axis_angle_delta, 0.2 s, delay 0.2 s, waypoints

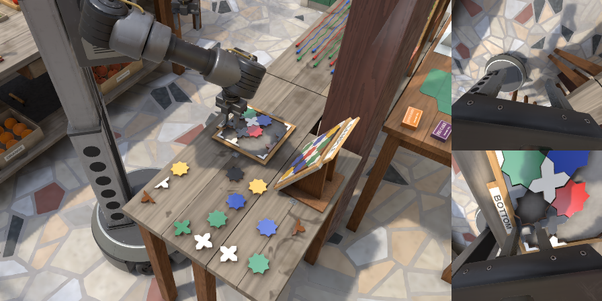R 415 -99 842, -1 0 -100, 70 -72 0, 33. L 319 379 983, 0 0 -100, 95 -30 0, 80. Base. Camera 192 -1136 1879, 13 65 -75, 98 -19 0

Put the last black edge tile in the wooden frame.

right position: 0.0 0.0 -0.8; rotation: 0.42 -0.73 -0.54 0.1; gripper: 2.1
left position: 0.0 0.1 0.0; rotation: 0.48 -0.60 -0.64 0.7
base: 0.0 0.0 0.1
